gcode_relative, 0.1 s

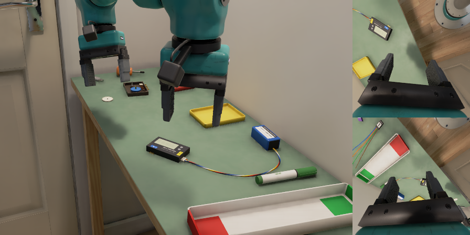R 622 -163 199, 0 -2 -100, -75 66 -1, 64. L 620 181 133, -5 -38 -92, -73 65 -23, 76. Camera 317 -595 457, 48 75 -45, 85 -52 4

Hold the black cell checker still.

T1 G91 G1 X6.3 Y8.9 Z-5.3 A-0.2 B0.0 C3.9 S64.0
T2 G91 G1 X3.8 Y-9.0 Z-2.3 A-1.7 B1.1 C3.8 S76.0
